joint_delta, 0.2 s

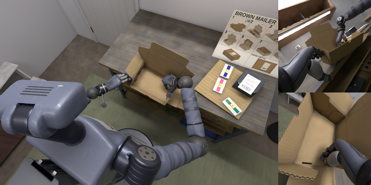R joints 37 33 -40 94 68 -71 -36, 528 -114 822, 3 0 -100, 33 94 1, 0, tips 10 39 124, 20 42 123, 4 52 123, -12 51 121, -28 52 109. L joints -22 27 -13 135 32 -24 -15, 412 111 887, 61 -36 -70, -57 43 -71, 80, tips 15 1 124, 14 -95 124, 3 -93 125, -13 -94 122, -27 -94 107. Torso joints 670. Base. Camera 94 -258 1722, 32 29 -90, 49 -87 -11

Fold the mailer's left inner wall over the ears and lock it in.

R489493494459508511468500t506515495i500498500m500497500r500499500l500500500 L525349455492337396508503t500500500i510497500m504498500r500500500l500498500 T498 B500500500
